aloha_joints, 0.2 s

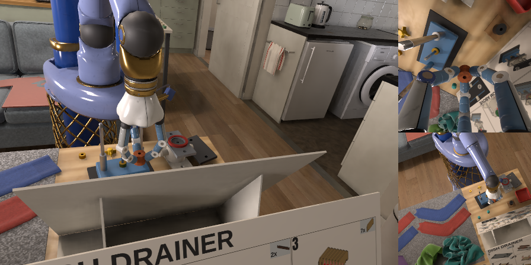R joints 22 36 10 86 -7 59 4, 560 -131 925, -1 0 -100, 97 -25 -1, 20, tips 0 -18 146, 15 9 146, -16 9 146. Torso joints 503. Base. Camera 980 -381 1285, -61 61 -52, 65 75 12
[0.376, 0.628, 0.176, 1.504, -0.119, 1.033, 0.077, 0.14, 0.000, -0.018, 0.146, 0.015, 0.009, 0.146, -0.016, 0.009, 0.146, 0.503, 0.000, 0.000, 0.000]

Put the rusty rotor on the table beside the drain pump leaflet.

[0.342, 0.784, 0.159, 1.397, -0.133, 0.972, 0.102, 0.04, 0.000, -0.011, 0.143, 0.006, 0.004, 0.141, -0.006, 0.003, 0.141, 0.503, 0.000, 0.000, 0.000]
